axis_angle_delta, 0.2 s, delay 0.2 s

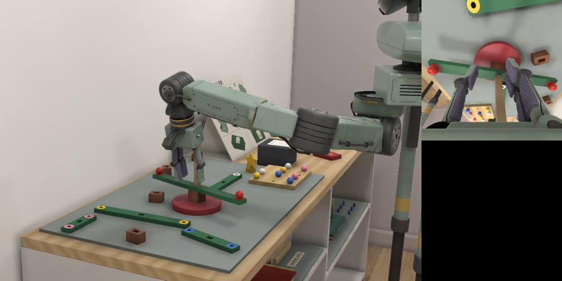R 718 98 121, -12 -23 -97, 89 -45 0, 49. Base. Camera 542 1618 585, 8 -97 -24, -100 -9 2

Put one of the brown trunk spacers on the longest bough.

position: 8.0 -5.6 -1.8; rotation: -0.57 0.18 0.80 14.6; gripper: 5.4
base: 0.0 0.0 0.0
